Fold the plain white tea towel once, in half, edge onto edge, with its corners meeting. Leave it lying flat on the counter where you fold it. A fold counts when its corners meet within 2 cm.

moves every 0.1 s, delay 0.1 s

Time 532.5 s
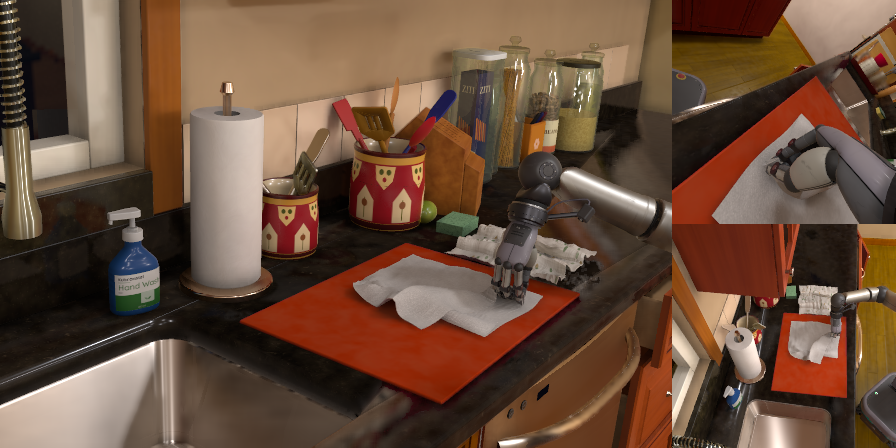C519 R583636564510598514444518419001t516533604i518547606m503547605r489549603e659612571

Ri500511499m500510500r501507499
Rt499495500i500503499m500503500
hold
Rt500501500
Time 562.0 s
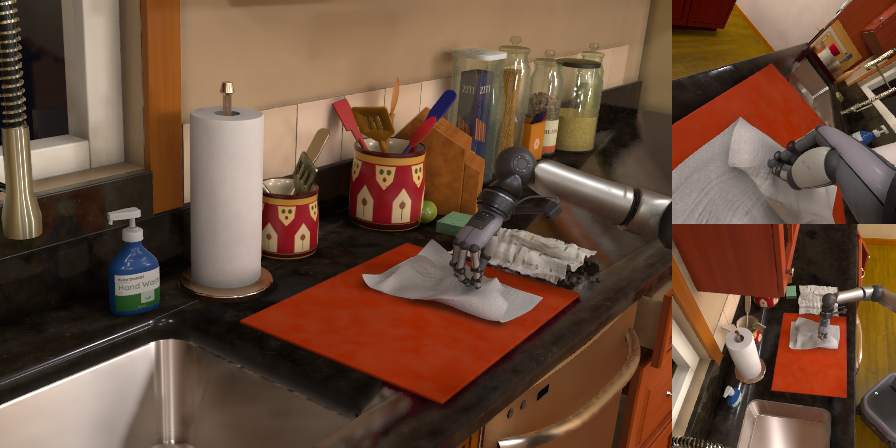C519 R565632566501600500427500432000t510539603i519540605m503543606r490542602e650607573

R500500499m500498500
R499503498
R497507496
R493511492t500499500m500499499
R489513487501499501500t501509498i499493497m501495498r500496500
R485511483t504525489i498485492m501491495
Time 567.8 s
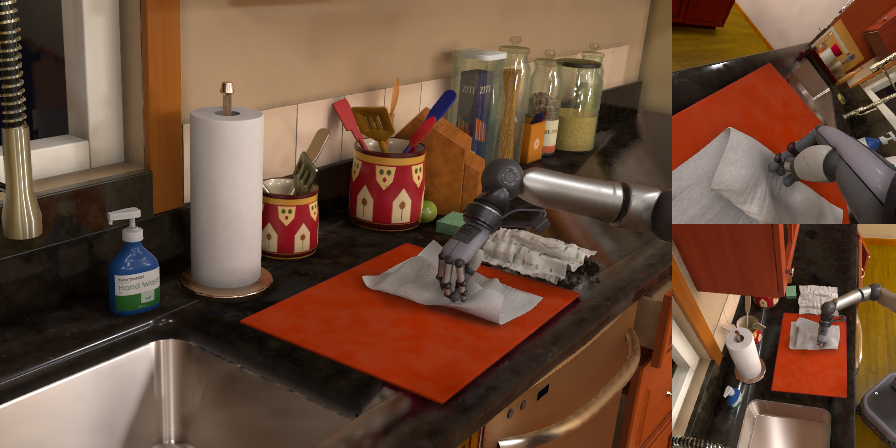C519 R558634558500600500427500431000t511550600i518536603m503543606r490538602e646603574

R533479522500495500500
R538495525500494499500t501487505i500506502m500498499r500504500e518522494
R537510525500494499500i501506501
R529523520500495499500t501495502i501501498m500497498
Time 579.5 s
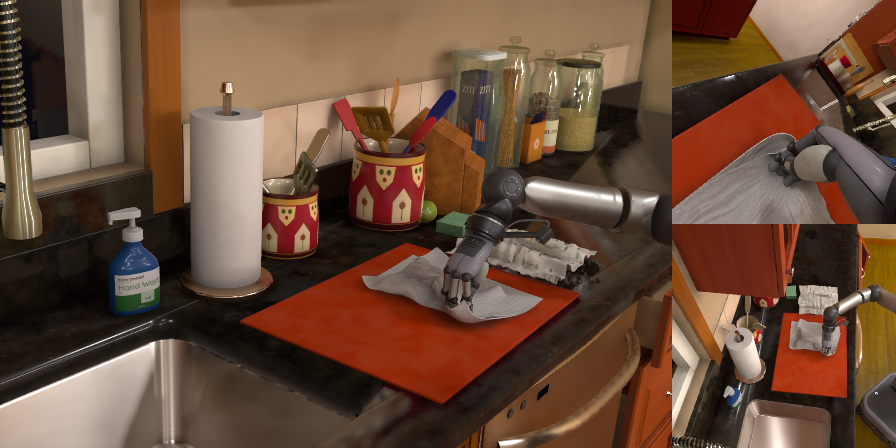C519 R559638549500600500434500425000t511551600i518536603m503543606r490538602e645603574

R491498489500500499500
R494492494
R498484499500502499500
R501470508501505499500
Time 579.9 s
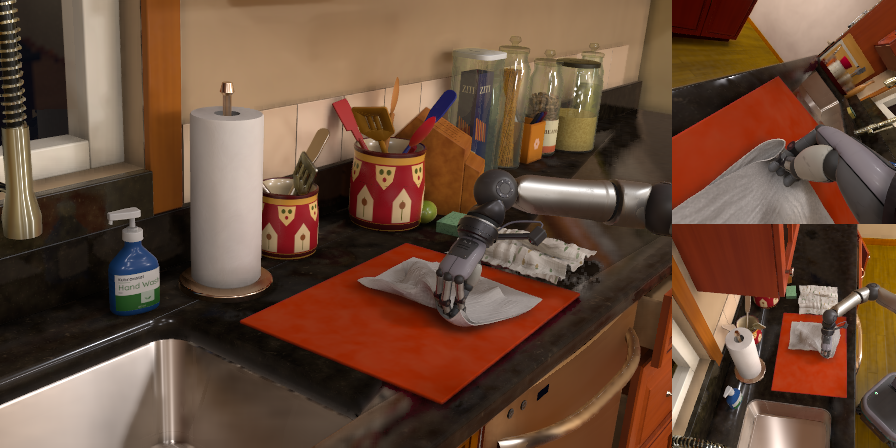C519 R556637546501600500434500424000t511551600i518536603m503543606r490538602e642599574

R503458517501509499500
R505451528502514498500
R507450536502519497500
R508453542502522496500
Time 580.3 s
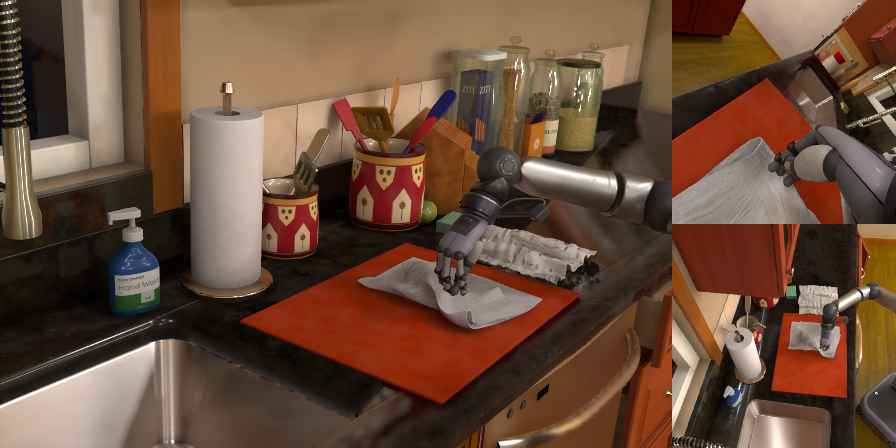C519 R556627550502600500429501430000t511551600i518536603m503543606r490538602e642599574

R508458544502523495500t502501499i500497498m500495497r500504500
R508462545502524495500t502498501i500499499m500496498
R508465545503524495500t501496502i500501498
R508468545503524495500t500495503i500501499m501497499
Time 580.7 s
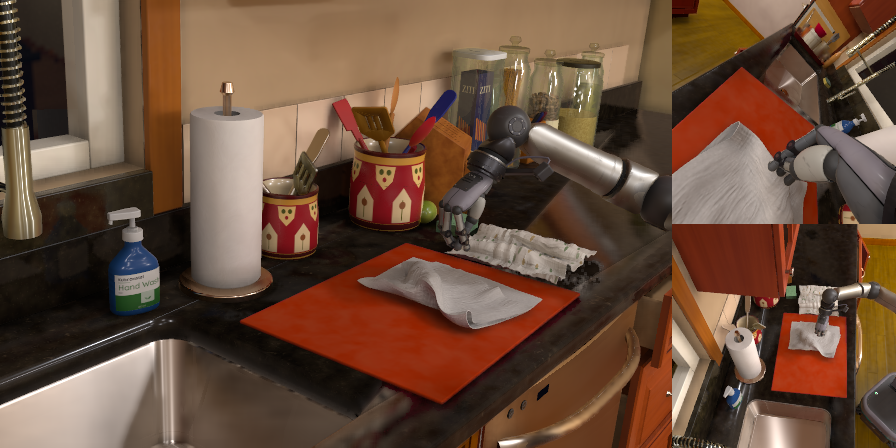C519 R558614563506600501415506448000t511548601i519537603m502543606r490540602e642597574

R507471544503523495500t500492503i501503499m501498499
R506476539502520496500t499489503i501505501m501499499
R505480533502517497500t499489503i501504501m500499499
R504485524502513498500t498493502i501502501m500497499
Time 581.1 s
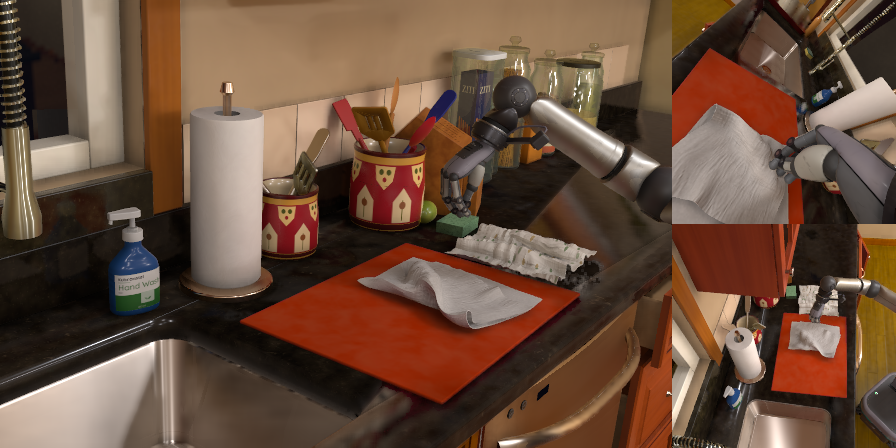C519 R560605577511599502405511470000t512547602i519538601m503543606r490542602e640593575

R503489516502509498500
R502494509i502502502
hold
Rt498494503
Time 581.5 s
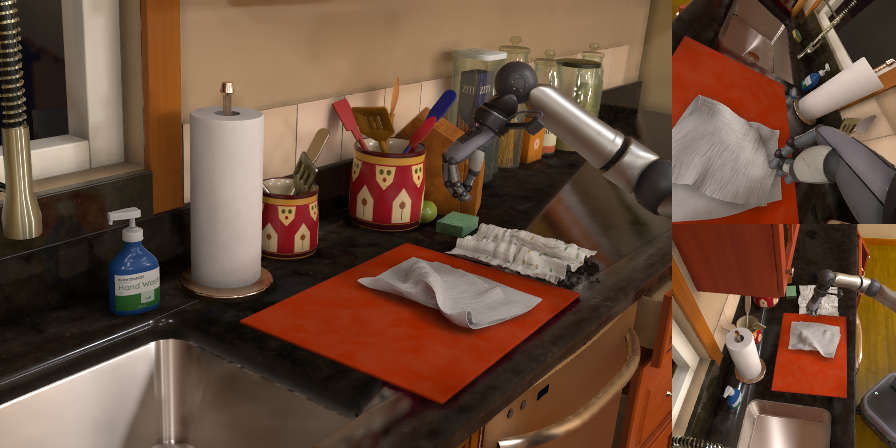C519 R561601584514599502403514482000t512546602i519538602m502543607r490542602e639591574

Rt497493503i502502501m501498499
hold
Rt497490503i502504502m501499499
hold
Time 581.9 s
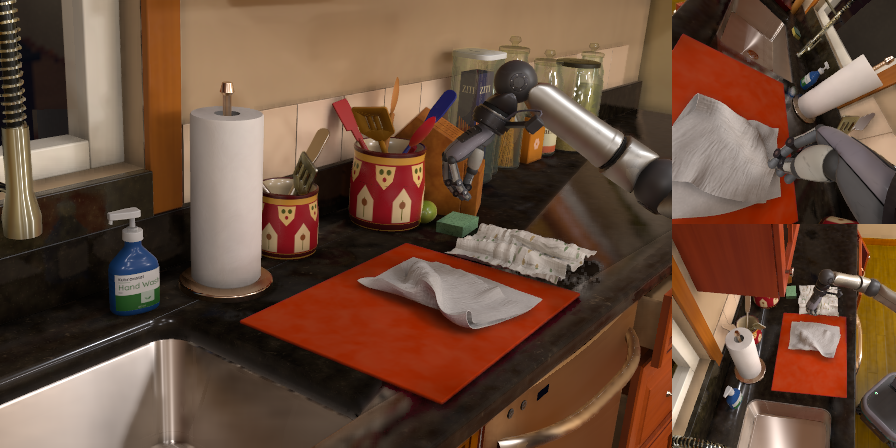C519 R561601584514599502403514482000t512545603i521539603m503542606r490542602e639591574

Rt496491502i501503501
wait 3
Rt496495501i501500500m500499499
hold
hold
Rt496495502
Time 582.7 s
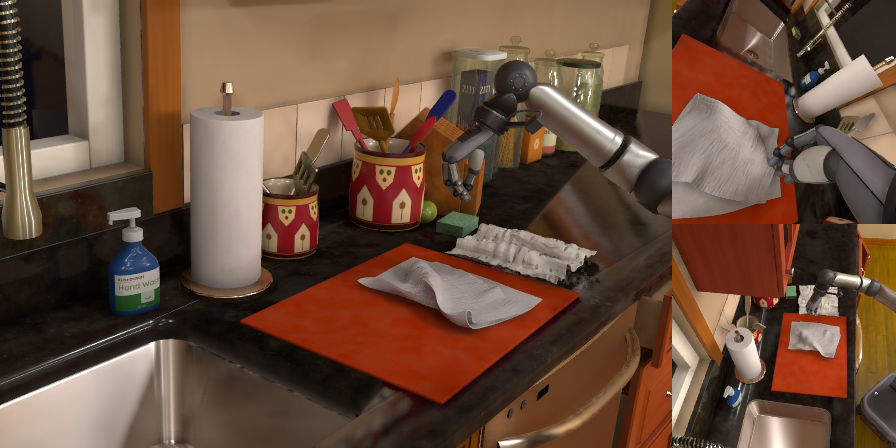C519 R561601584514599502403514482000t512544602i522540603m503542606r490542602e639591574

hold
hold
Rt496491502i500502501
hold
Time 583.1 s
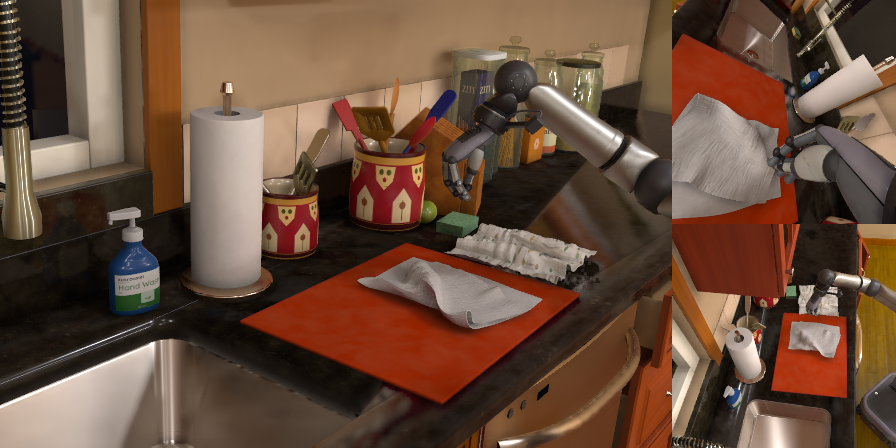C519 R561601584514599502403514482000t512545603i522540603m503542606r490542602e639591574

hold
Rt496492502
Rt496496502i500499500
hold
Rt496493502i500501500m500501500
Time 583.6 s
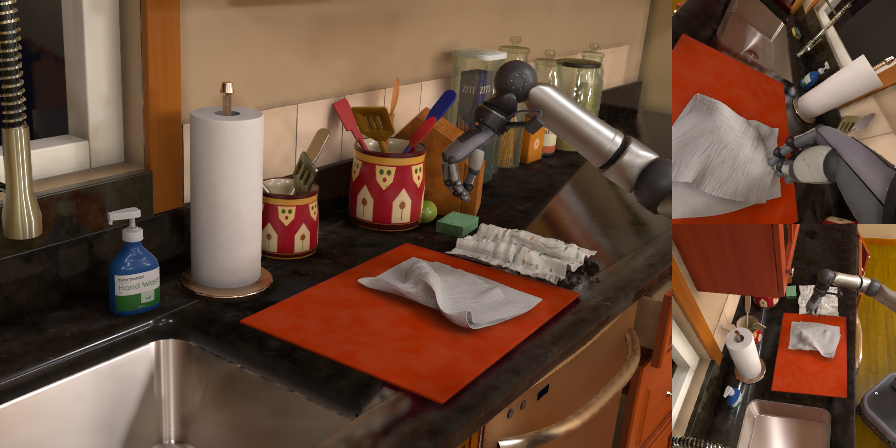C519 R561601584514599502403514482000t512543603i522541604m503542606r490542602e639591574

Rt496492502
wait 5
Rt497493502
hold
hold
hold
hold
Rm499500501
hold
hold
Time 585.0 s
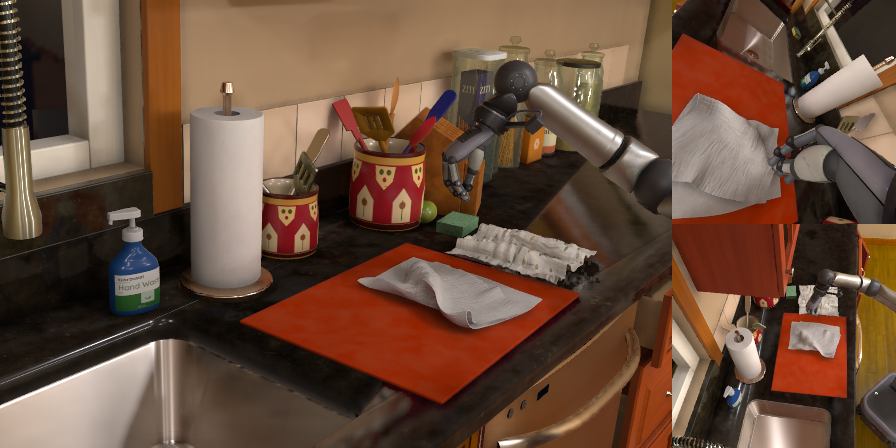C519 R561601584514599502403514482000t512543604i521541603m503542606r490542602e639591574

Rm500501500
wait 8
Ri500501500
R501500498i499500500
R504503495500499501500t498491502i500499500m499502501r500502500
R508510489499496502500t498489502i500504501m499505501r500504500
R515521480499491503500t498487502i500506501m499507501r500506500e520525500
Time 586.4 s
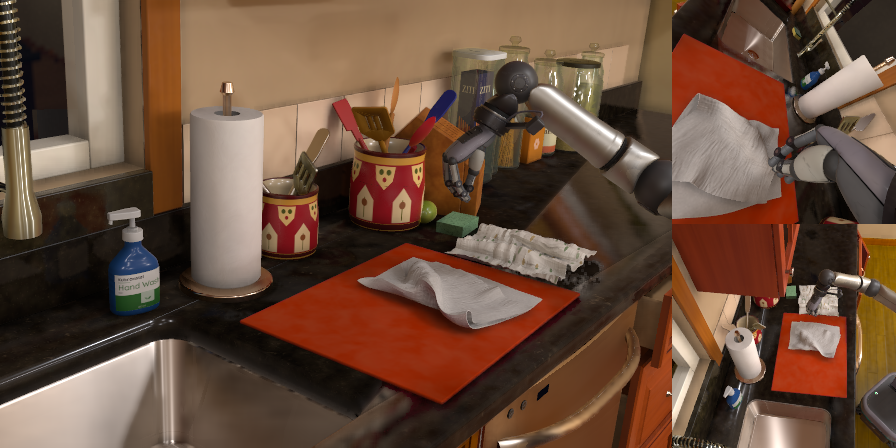C519 R561601584514599502403514482000t511542604i521541603m502542606r490542602e639591574

R523531471498487505500i500507500
R529541465498484506500t500494500i500504500m500503500
R532546462498483506500t501498499i499502500
R532549462498482506500i499501501
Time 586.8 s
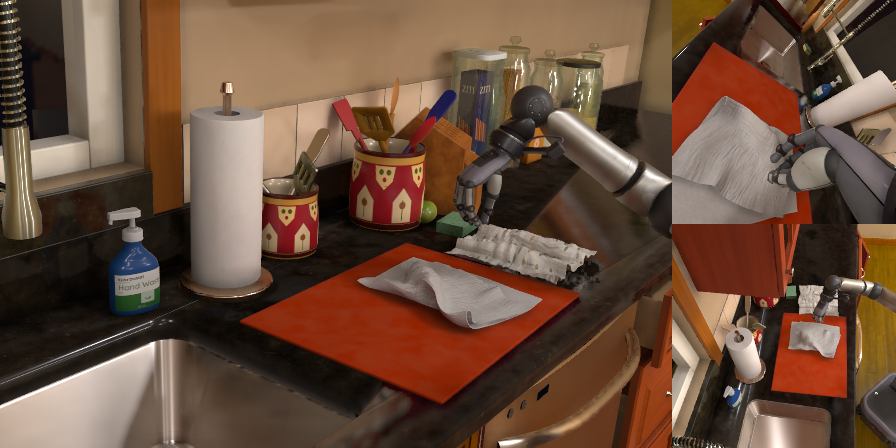C519 R568611576509600502405509469005t510530605i521547604m501548607r490548602e646601574

R530550463498483506500t501500500
R526549467498484505500i499500501
R522546472498487504500t501501500e530535480
R516541479499490503500i499500501e523528482
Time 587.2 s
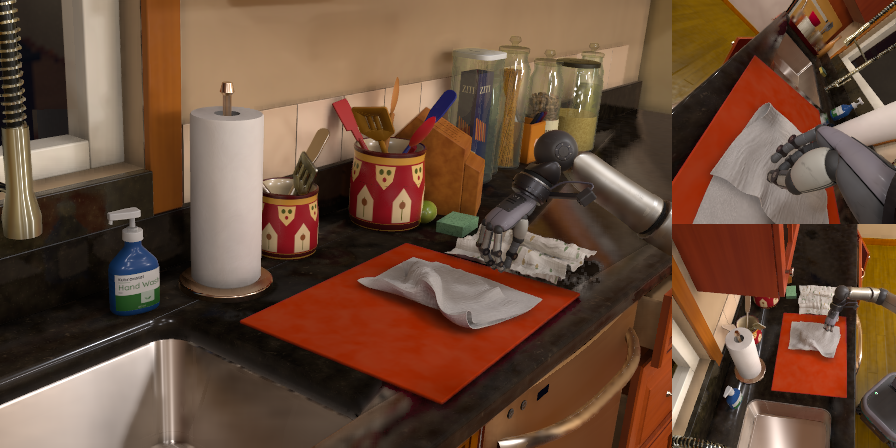C519 R577626566502600501412502453006t511530605i520548605m501548607r490548602e658615570

R511534485499493502500i499500500
R506526490t501500500
R503518494
Ri499500500
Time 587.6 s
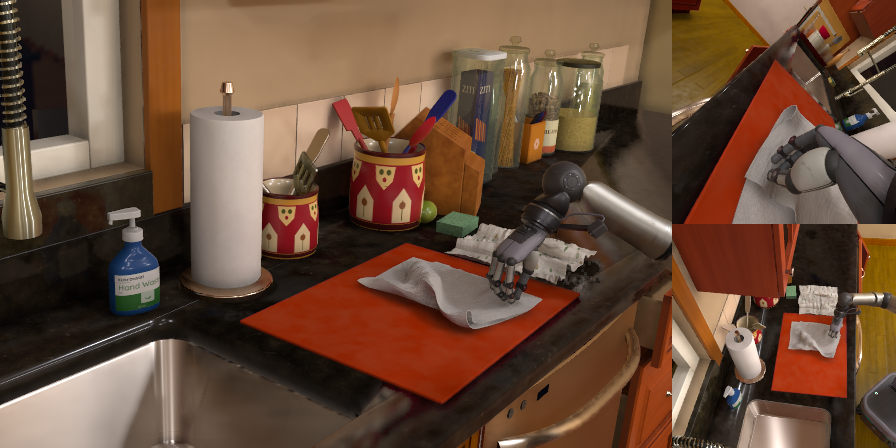C519 R581636562500600500416500446004t512531605i519548605m501548607r490548602e665622566

hold
R500501499
Rm500500499
R500500499
Rm501500499
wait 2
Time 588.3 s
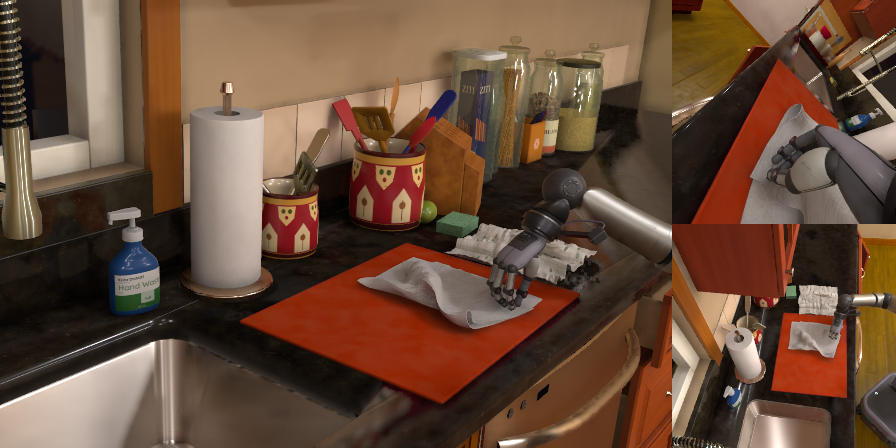C519 R581639561500600500416500446004t512531605i518548605m502548606r490548602e666623565

Rm501500500
R500500499
R500500500500499501500
R501501502500498500500
R503501504500497500500
R506501508500495500500
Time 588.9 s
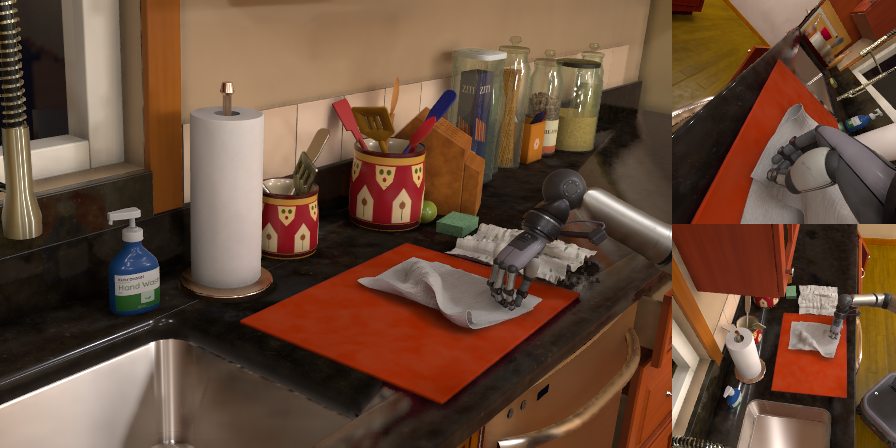C519 R581639562500600500416500445004t512531605i518548605m503548606r490548602e666623565

R508501510500493500500t501500500
R509501512500492500500
R508501511501493500500m500499499
R506501509501494500500
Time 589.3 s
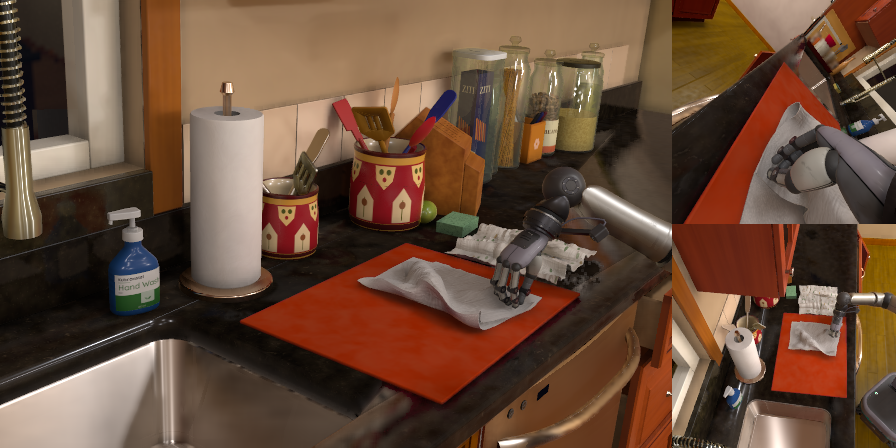C519 R583639565500600500420499440004t513532604i518548605m503549606r490548602e666623565

R505501507t500499500
R503501504500497500500i500499500
Rt499498500
Rt499498500
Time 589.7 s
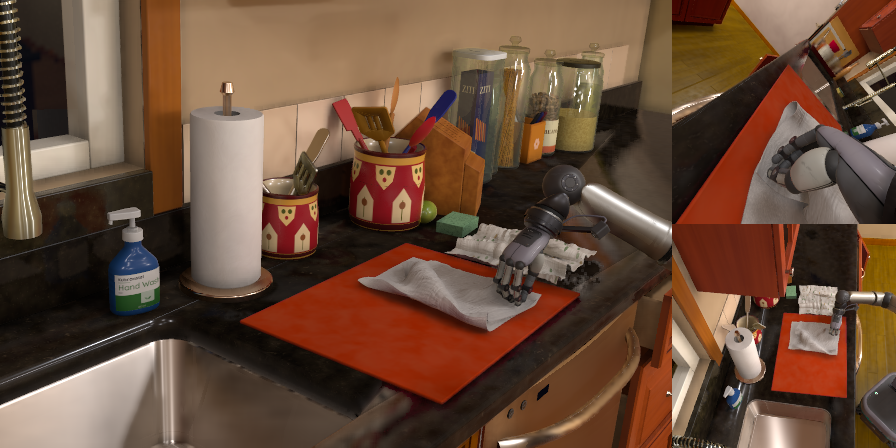C519 R585639567499600500423499436004t513532604i518549606m503548605r490548602e667622565

Rt499498501i500497500m500500501
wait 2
Rt500499500i500496499
R500501499
R500500499i499496498
R500499500
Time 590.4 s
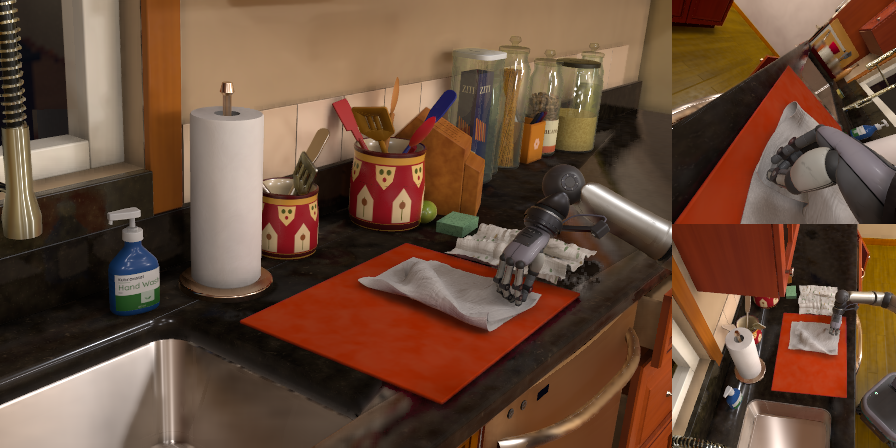C519 R585639567499600500424499436005t513531605i518548606m503547606r490548602e667622565

R501499501
R502499503500499500500i500501500
R503499505500498500500i501502501
R504499506500497500500t500501500i501502501
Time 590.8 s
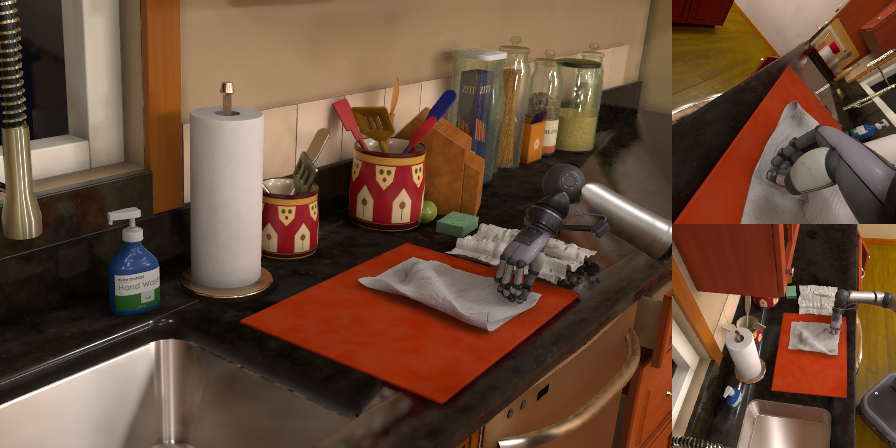C519 R585639568499600500424499435003t513530605i517545604m503548606r490548602e667622565

R505499507500497500500i500502501
R505499506500497500500i500501500
R504499505
R503499504501498499500
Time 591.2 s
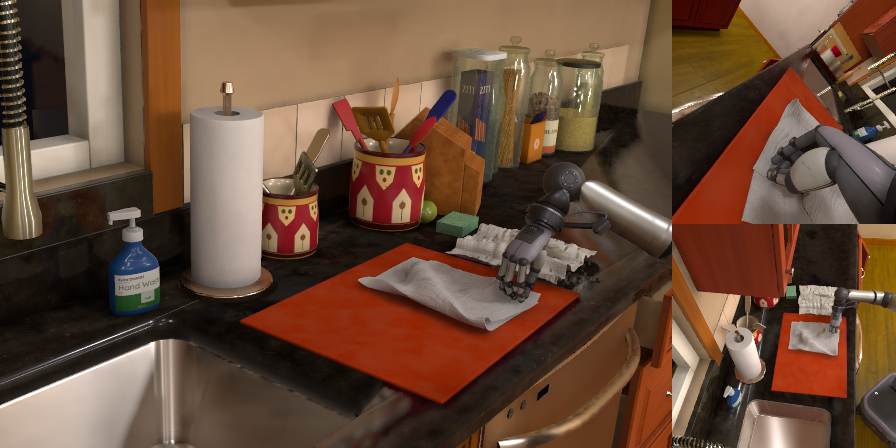C519 R586639570499600499426499433003t513531604i518548605m503548606r490548602e667622565

hold
hold
R500500499500500500500
hold
hold
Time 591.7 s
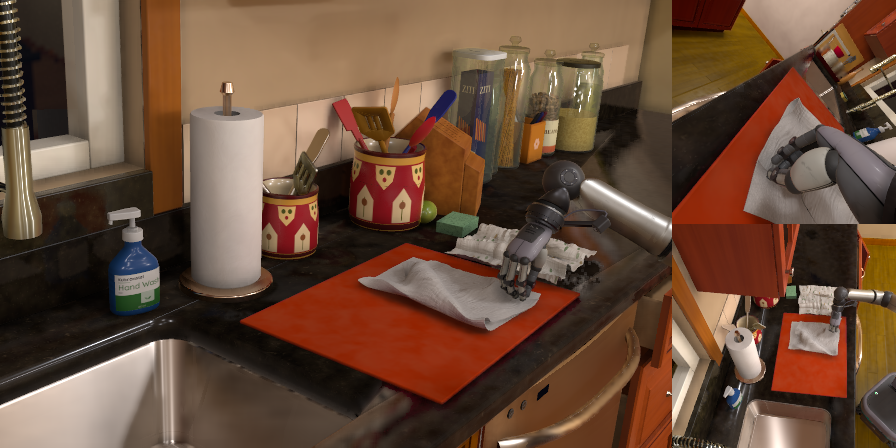C519 R587638571500600500427500432004t513531604i518548605m503548606r490548602e667621566

hold
hold
hold
R499500499
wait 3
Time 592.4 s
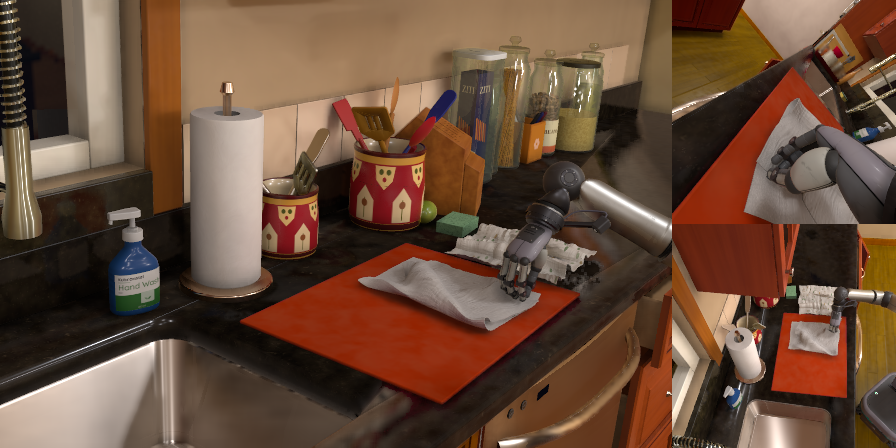C519 R587639571500600500427500432003t513531604i518548605m503547606r490548602e667621566

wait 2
R500500500
R501500501
R502500503
R503500505
R503500506m500500499
R503500506
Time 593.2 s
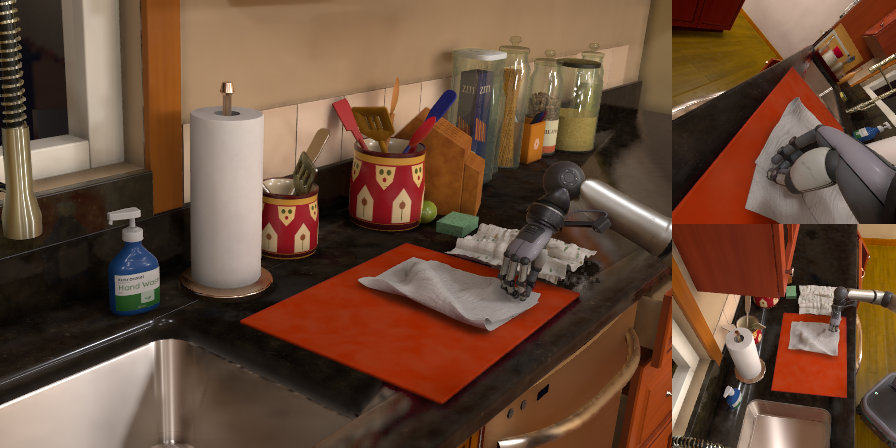C519 R587639572500600500427500432004t513531604i518548605m503548606r490548602e667621566

R503500505
R502500504
Ri500499500
Rm500500501
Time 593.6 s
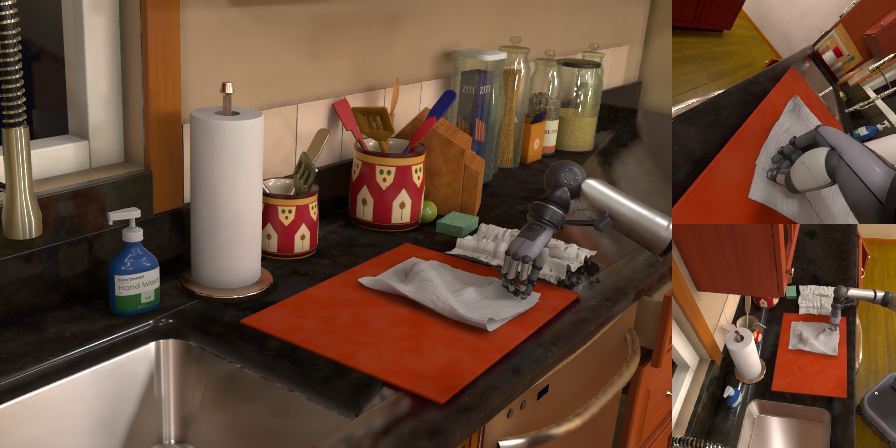C519 R588639574500600500427499432004t513531604i518548605m503547605r490548602e667621566

hold
Ri499498500
hold
Ri499497499
hold
R500500500i500498499
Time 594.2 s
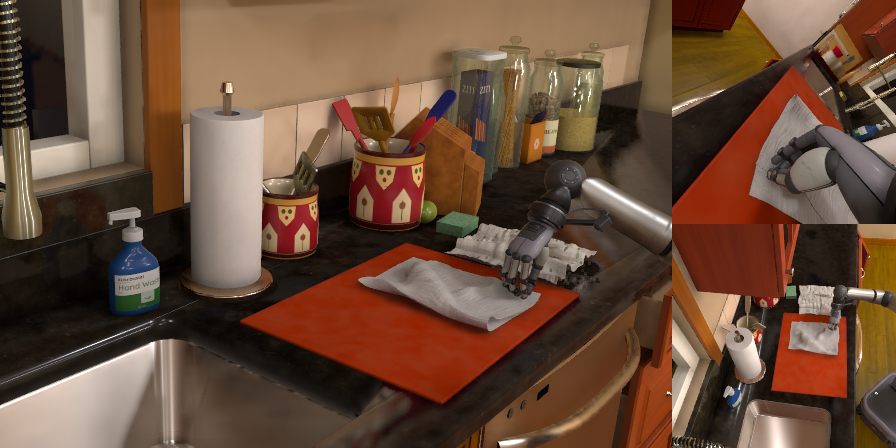C519 R588639574500600500427499432004t513531604i517548606m503547606r490548602e667621566

R501500501
R502500503
R503500505e498502499
R503500507i501500500m500500499
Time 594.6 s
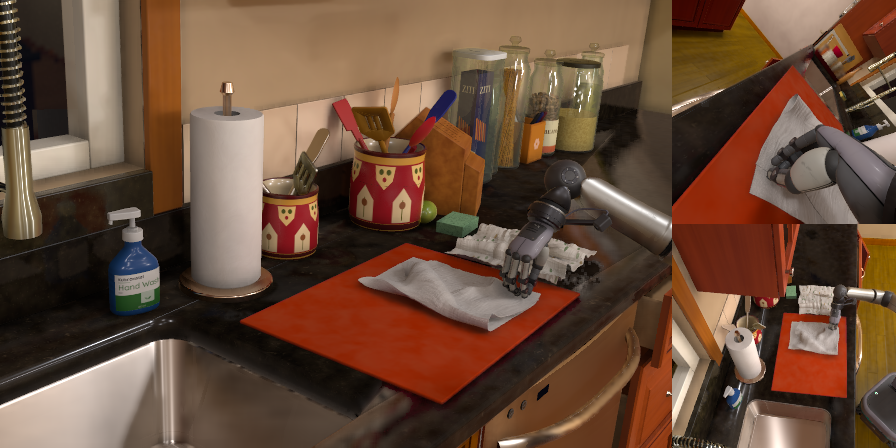C519 R588639575500600500427500432003t513531604i517546605m503548606r490548602e667621566

R504500509
R504500509i501501500
R505499510
R505499509
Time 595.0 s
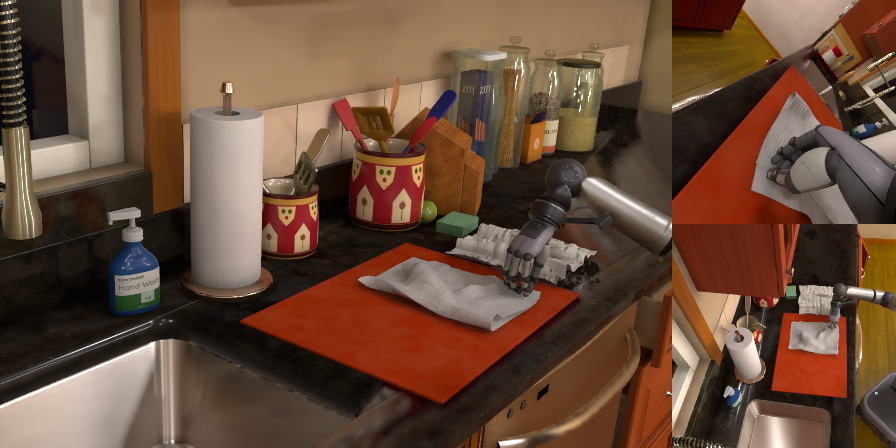C519 R590639577499600500427499432003t513531605i518547605m503547605r490548602e667621566

R504500508i499499500m500500501
R503500507
hold
hold
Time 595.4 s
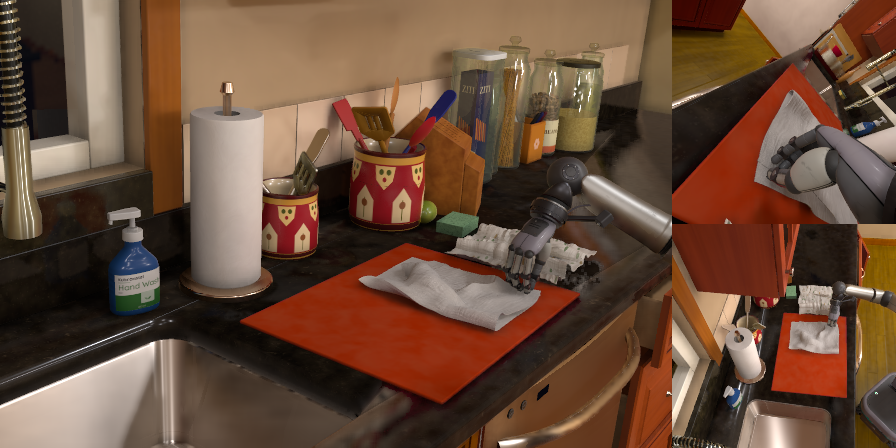C519 R591639580500600500427499432004t513531605i518548606m503548605r490548602e667621566

hold
hold
R501500501
R502500502m500500499
R504500504
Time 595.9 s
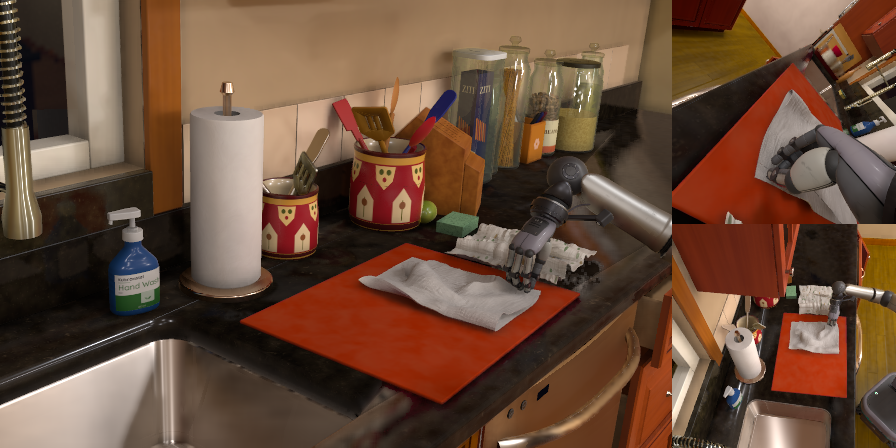C519 R591639581500600500427500432004t513531605i517548606m503548606r490548602e667620566

R505500505
R505500505
hold
R502500502m500500501
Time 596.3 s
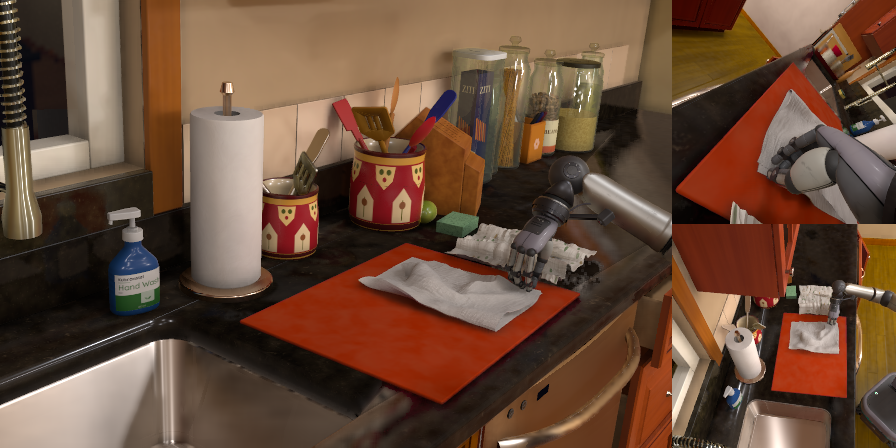C519 R592639582500600500427499432004t513531605i517548606m503548605r490548602e667620566

hold
Ri500498499
hold
hold
R500494499i500501500
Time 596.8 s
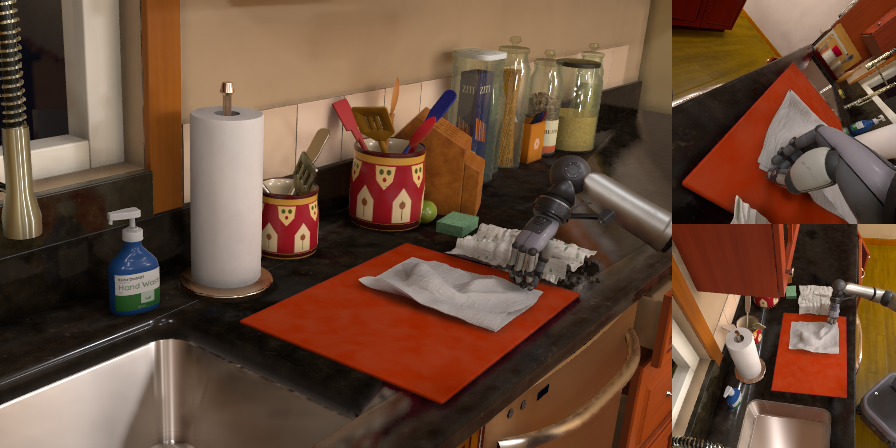C519 R593639583500600500427499432003t513531605i517546605m503548606r490548602e668620566

R498488499
R494476500500503499500m500500499e491494506
R488464500501506499500
R479454502501511498500
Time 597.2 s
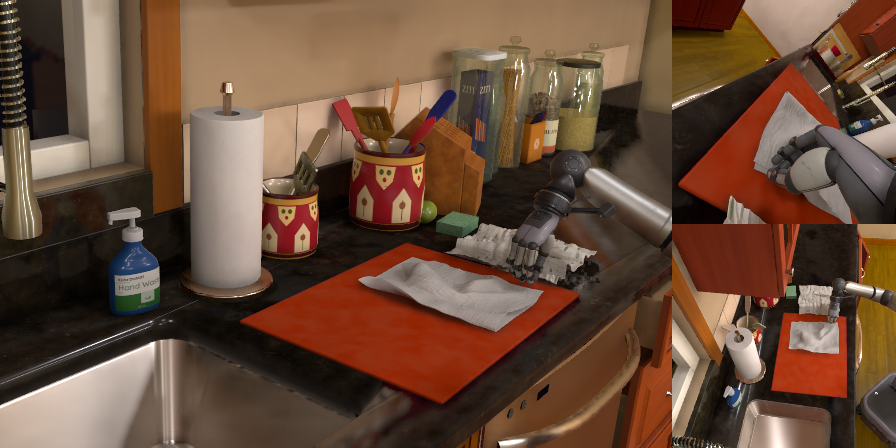C519 R592635583500600500426500433004t513531605i517547605m503548605r490548602e667619567

R470449503502515497500
R463450504502519496500m500500501
R459453504502522495500
R457458504502523495500
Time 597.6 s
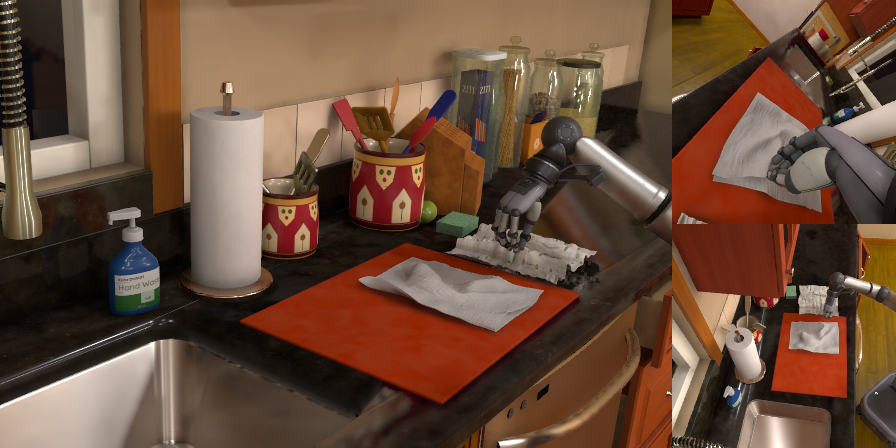C519 R584620584503600501416504445004t513531605i517548605m503548605r490548602e660612571

R456462504502523495500
R457466504502523495500
R458470504503523496500
R462475504502520496500
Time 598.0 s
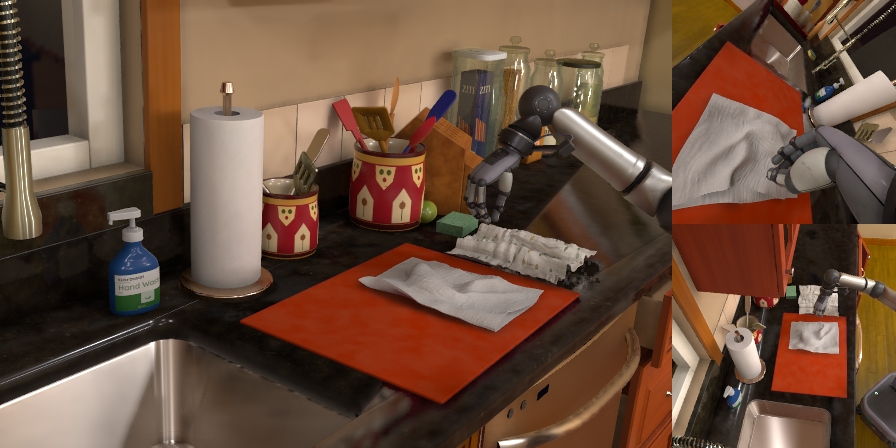C519 R571609586510600502406510467004t513531605i517548605m503548606r490548602e650601575

R468479503502517497500
R476484502502513498500
R484489501501509499500
R491494500501505499500
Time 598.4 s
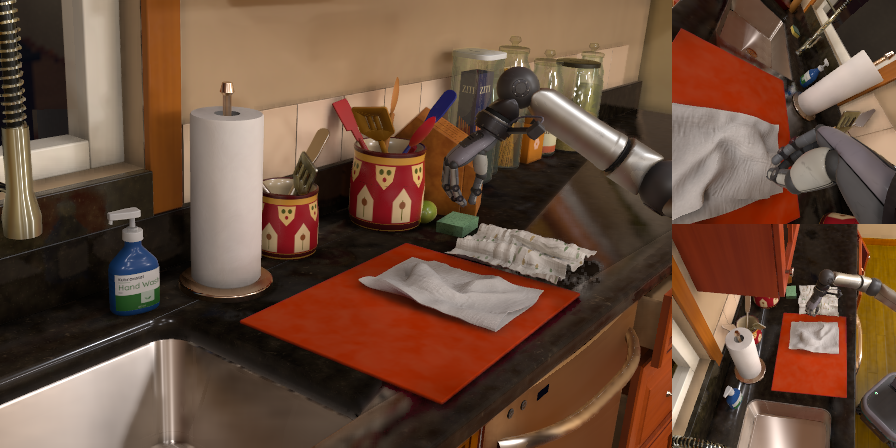C519 R561603586513599502402514485004t513531605i517548605m503548606r490548602e641591575

hold
hold
hold
R500499499
hold
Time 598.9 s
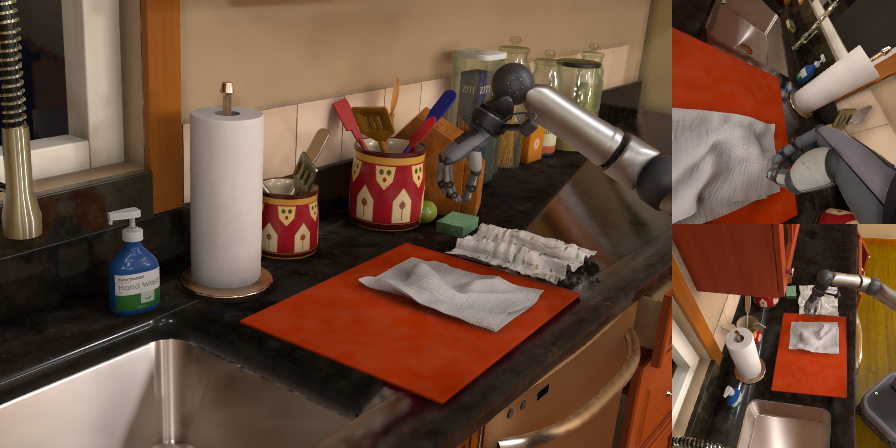C519 R560602587514599502402514488004t513531605i517548605m503548606r490548602e639589575

R499500499
R495503498500500501500
R489509497500500502500
R477519496500499504500
R467529495499498505500
R459538494499498506500
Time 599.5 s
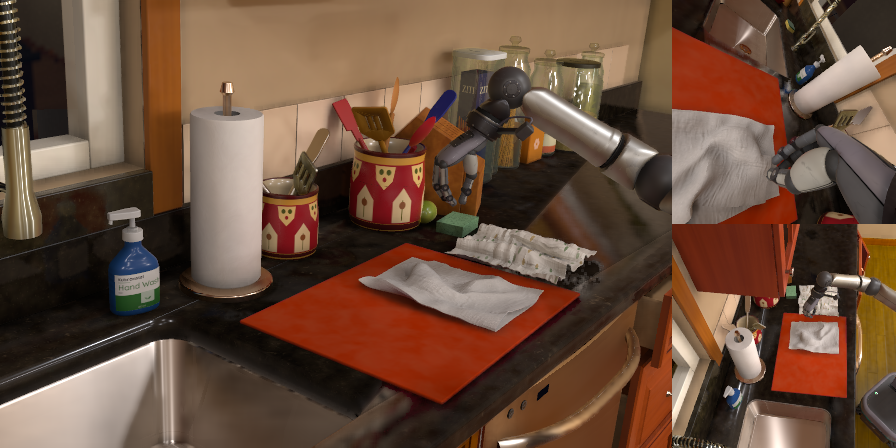C519 R557604586513599502402513488004t513531605i517548605m503548606r490548602e639589574

R455544494499498507500
R456548494500498507500
R458550494500498507500
R465549495500499506500
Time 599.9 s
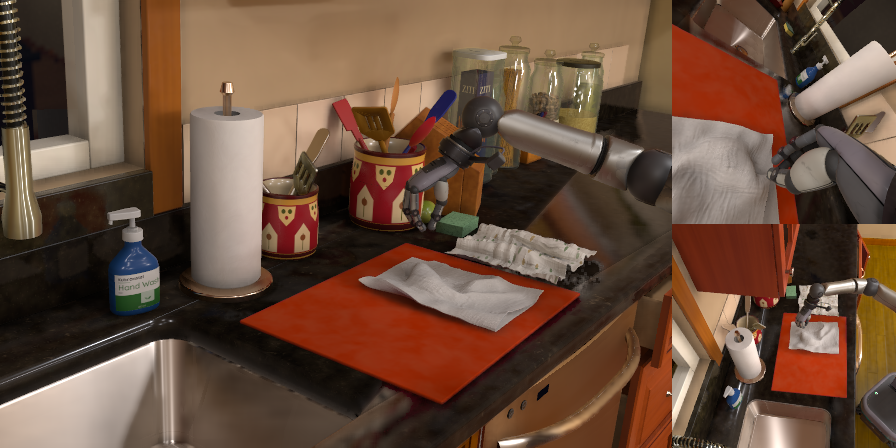C519 R544617584507600501401507485004t513531605i517548605m503548606r490548602e634586573

R472546496500499506500
R481541497
R488534498
R494526499
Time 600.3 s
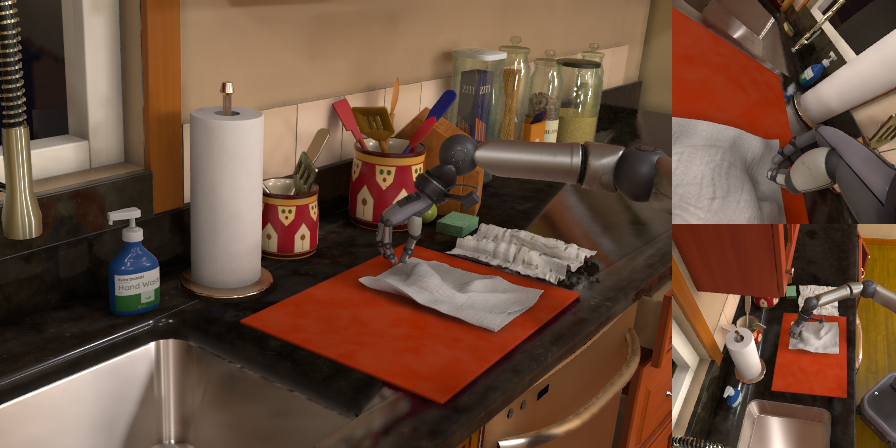C519 R534631583501600500401501483004t513531605i517548605m503548606r490548602e628585572

R498517499500500501500
R500510499
hold
hold
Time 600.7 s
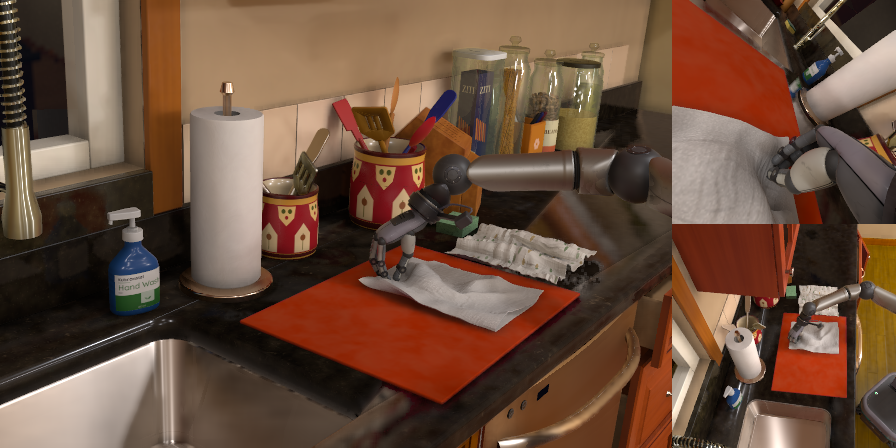C519 R532638582500600500401500483004t513531605i517548605m503548606r490548602e626585571

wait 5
R501498499
hold
hold
hold
hold
R501500499
hold
hold
